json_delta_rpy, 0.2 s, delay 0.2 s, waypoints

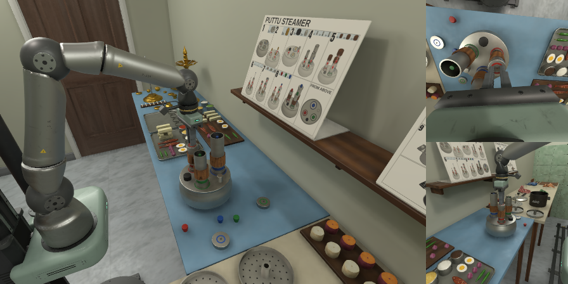R 499 65 1072, 0 0 -100, -18 98 0, 13. Base. Camera 320 -647 1510, 30 80 -52, 93 -37 -4

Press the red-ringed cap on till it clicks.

{"arm": {"position": {"x": -0.1, "y": -0.1, "z": -13.8}, "rotation": {"roll": -0.2, "pitch": -0.2, "yaw": -0.5}}, "base": {"forward": 0.0, "left": -0.5, "turn_left": 0.0}}
